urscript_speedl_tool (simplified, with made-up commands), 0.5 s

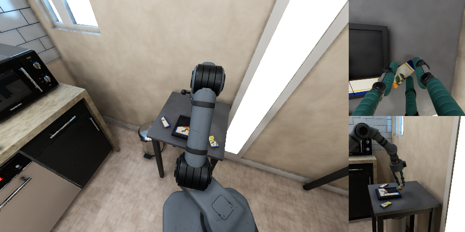R 134 641 652, -1 94 34, -43 -31 85, 37. Base. Camera 1548, 0 74 67, 100 0 0

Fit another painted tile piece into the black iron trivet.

speedl(in_tool([0.105, -0.055, 0.028, 0.63, -0.02, 1.31]), a=5)
rq_move(192)
set_base([0.000, 0.000, 0.000])
